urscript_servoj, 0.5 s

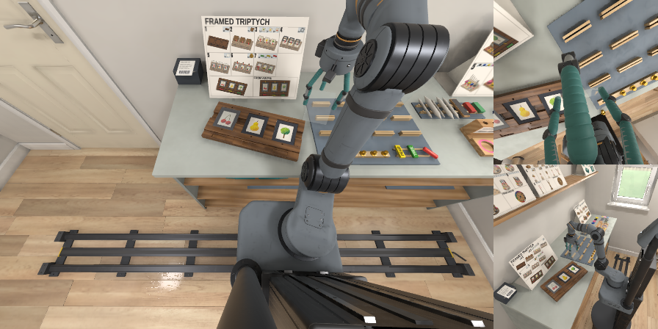R joints 18 -12 6 91 -32 95 -49, 529 -98 120, 6 -6 -100, 26 -96 7, 105. Torso joints 549. Base. Camera 4 171 564, 46 1 -89, 3 -100 0
servoj([0.3102, -0.2047, 0.1132, 1.5806, -0.5524, 1.6531, -0.8610])
rq_move(46)
set_torso([0.549])
set_base([0.000, 0.000, 0.0000])

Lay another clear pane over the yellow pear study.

servoj([0.0788, -0.2638, 0.1459, 1.5927, -0.5839, 1.7242, -0.5830])
rq_move(52)
